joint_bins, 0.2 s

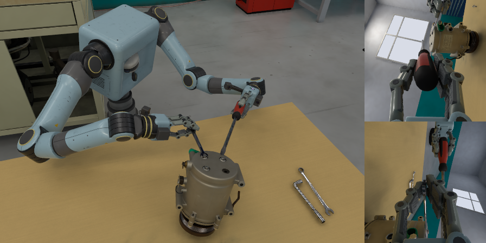R joints 30 70 113 111 -50 52, 559 -306 197, 61 72 -33, 12 33 94, 5. L joints 63 -18 59 86 -76 25, 652 -143 194, 1 -98 21, -11 -21 -97, 30. Torso joints 201. Camera 851 -938 824, -35 67 -65, 88 47 1

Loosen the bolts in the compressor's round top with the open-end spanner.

128 128 128 128 128 128 0 140 125 95 138 128 98 2 128
